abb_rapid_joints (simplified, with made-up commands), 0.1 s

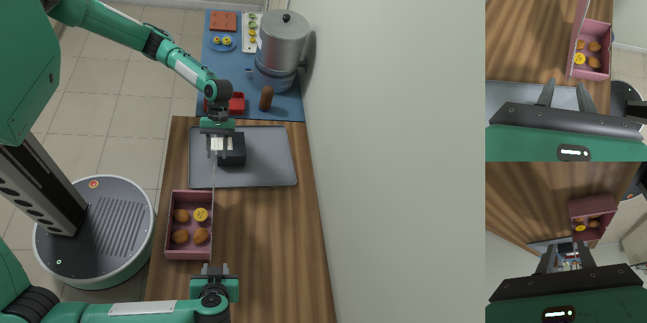R joints 41 36 -28 71 85 -94 -85, 654 -297 204, -7 64 -76, -99 -14 -2, 41. L joints 38 31 -47 96 72 -70 -41, 594 71 191, 10 -63 -77, -99 -14 -1, 40. Torso joints 763. Base. Camera 673 -495 1043, 1 55 -84, 99 12 9
T_ROB_R: MoveAbsJ [40.9,35.8,-27.9,70.5,85.2,-94.4,-84.7], v10, fine, tool0;
T_ROB_R: g_MoveTo 40.5;
T_ROB_L: MoveAbsJ [37.8,31.0,-46.9,96.2,72.1,-69.8,-40.6], v10, fine, tool0;
T_ROB_L: g_MoveTo 40.1;
Set_torso [763.2];
Set_base [0.0,0.0,0.0];

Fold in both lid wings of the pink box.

T_ROB_R: MoveAbsJ [39.2,37.0,-27.1,72.2,85.7,-94.1,-84.3], v80, fine, tool0;
T_ROB_L: MoveAbsJ [37.7,30.1,-47.5,96.6,70.9,-69.5,-39.5], v40, fine, tool0;
Set_base [-0.1,0.1,0.0];
